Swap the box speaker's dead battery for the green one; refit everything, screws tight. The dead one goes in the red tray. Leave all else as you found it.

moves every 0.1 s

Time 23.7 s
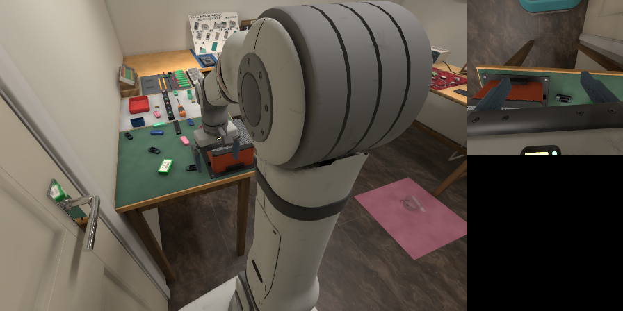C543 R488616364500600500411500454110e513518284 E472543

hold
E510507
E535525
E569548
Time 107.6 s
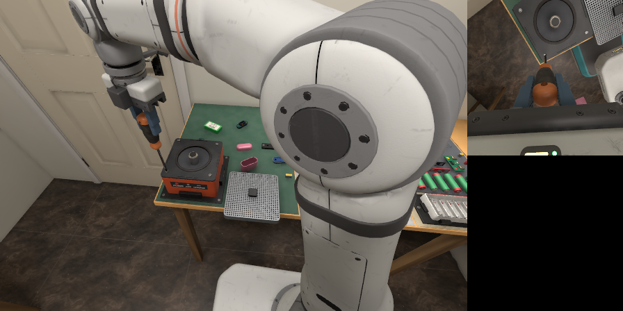C548 R452582343500600500586500449031e518520279 E508548

R500494500500523501500
R501496500500545501500
R500499500500557500500
R500500500499560500500
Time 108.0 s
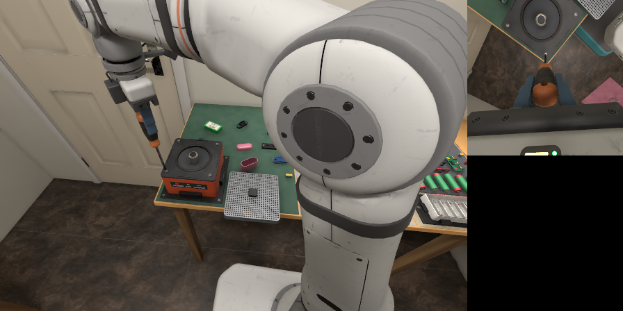C548 R452580343500600500549500413031e518520278 E508548

R500500500499560500500
R500500501500560500500
R500500501500560499500
R500499500500560500500
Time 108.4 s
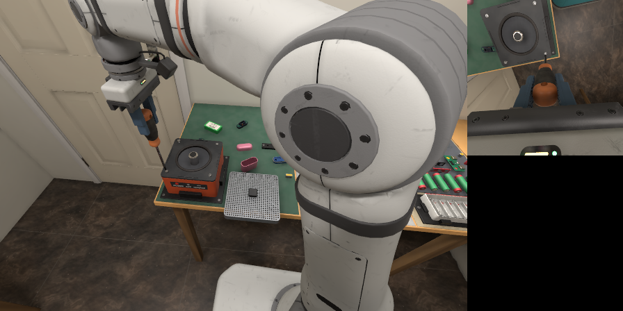C548 R452580343500600500476500403031e518520279 E508548

R501499500500560500500
R501499500500560500500
R501500500500559500500
R500500500500559500500
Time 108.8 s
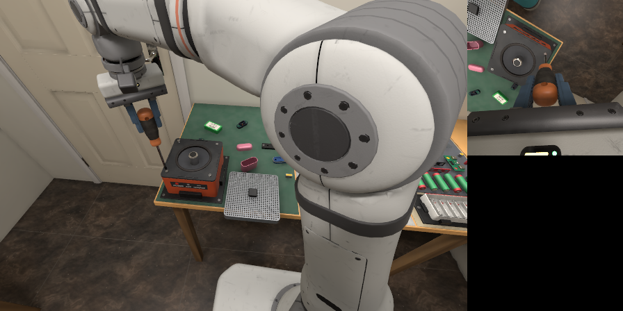C548 R452580344500600500407500464031e518520279 E508548

R500500499500560501500
R500499499500560501500
R501499500500560500500
R501500500499560500500
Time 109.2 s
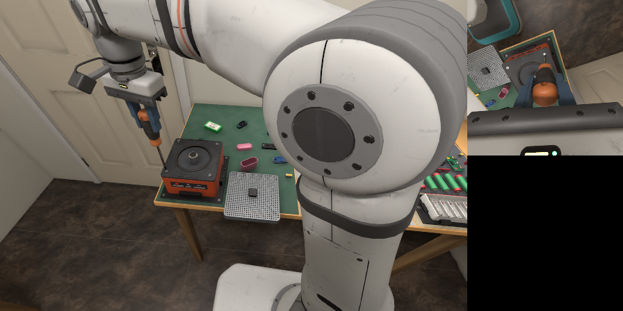C548 R452580343500600500412500547031e518520279 E508548

R500500500500560500500
R500499499500560500500
R500499499500560500500
R500500500500560500500
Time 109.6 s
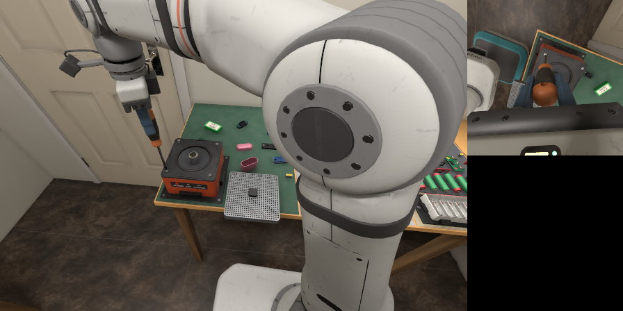C548 R452580343500600500478500598031e518520279 E508548

R500500500500560500500
R499501499500556500500
R500504499500536500500
R500507500500510500500
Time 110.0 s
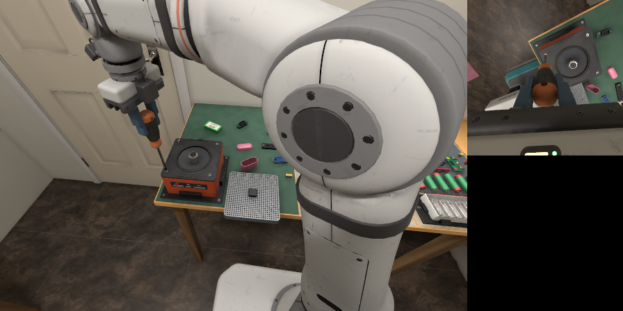C548 R452581343500600500549500587031e518520279 E508548

R500506500500479500500
R500503500500455500500
R500503500500442500500
R500503501500439500500
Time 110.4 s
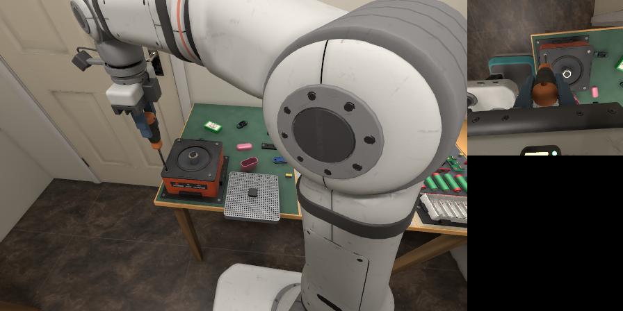C548 R452582343500600500500500600031e518520279 E508548

R500503501500439500500
R500502501500439500500
R500503501500439500500
R499503501500439500500
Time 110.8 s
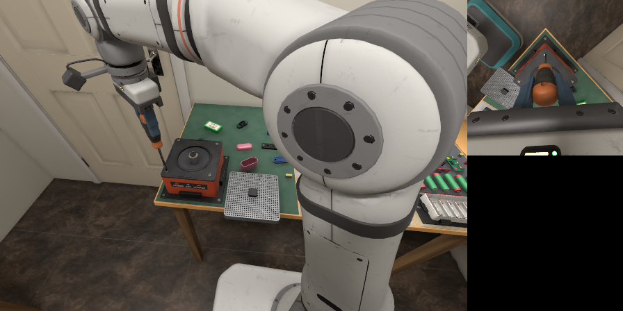C548 R452582343500600500425500566031e518520279 E508548

R499503501500439500500
R499503501500439500500
R499503501501439500500
R499503501501439501500
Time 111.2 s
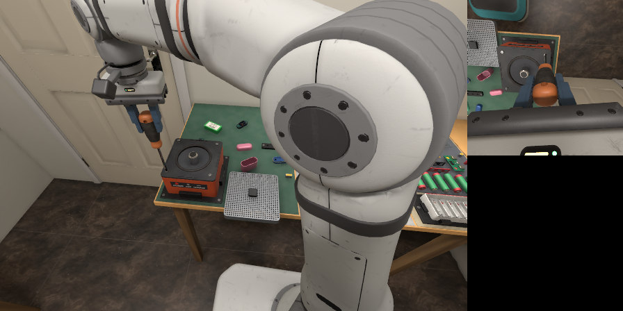C548 R452582343500600500401500486031e518520279 E508548

R499503501500439501500
R499503501500439501500
R498503500500439501500
R498503500501439501500
